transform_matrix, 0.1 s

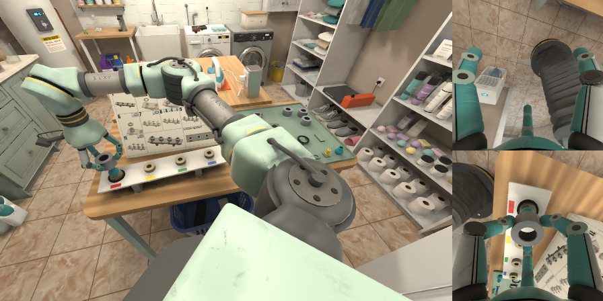R 582 -195 146, 0 0 -100, 50 -86 0, 45, tips 0 -30 146, 26 15 146, -27 15 146. L 483 88 261, 0 0 -100, 0 -100 0, 142, tips 0 82 147, 71 -41 147, -71 -41 147. Base. Head -59 45. Camera 69 -71 561, 36 -61 -71, -86 -51 0
right matrix: 0.863 0.504 0.001 0.582 0.504 -0.863 0.000 -0.195 0.001 0.000 -1.000 0.146; gripper: 0.045; thumb: 0.000 -0.030 0.146; index: 0.026 0.015 0.146; middle: -0.027 0.015 0.146
left matrix: 1.000 0.001 -0.002 0.483 0.001 -1.000 0.001 0.088 -0.002 -0.001 -1.000 0.261; gripper: 0.142; thumb: 0.000 0.082 0.147; index: 0.071 -0.041 0.147; middle: -0.071 -0.041 0.147
base: 0.000 0.000 0.000
head: -1.034 0.785

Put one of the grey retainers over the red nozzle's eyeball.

right matrix: 0.864 0.504 0.002 0.583 0.504 -0.864 0.001 -0.195 0.002 0.000 -1.000 0.141; gripper: 0.030; thumb: 0.000 -0.018 0.141; index: 0.009 0.006 0.138; middle: -0.011 0.006 0.139
left matrix: 1.000 0.001 -0.001 0.483 0.001 -1.000 0.001 0.088 -0.001 -0.001 -1.000 0.261
